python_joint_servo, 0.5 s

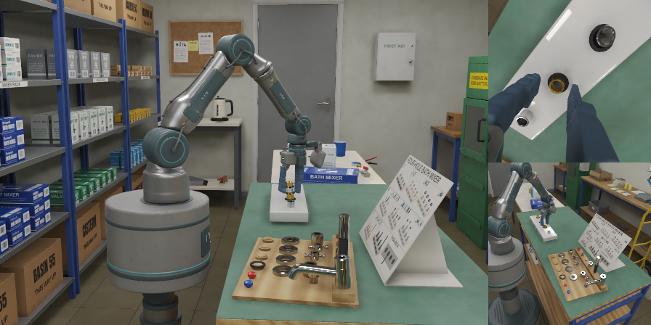R joints -33 34 107 0 39 96, 471 286 80, -1 -1 -100, 89 45 -1, 50. Torso joints 174. Base. Camera 395 -1672 528, -6 98 -17, 100 6 0
arm.servo_j([-0.577, 0.586, 1.874, -0.002, 0.688, 1.680])
arm.gripper.move(0.050)
torso.move(0.174)
base.move(0.000, 0.000, 0.000)

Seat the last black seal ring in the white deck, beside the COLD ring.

arm.servo_j([-0.411, 0.422, 2.094, -0.001, 0.616, 1.607])
arm.gripper.move(0.047)
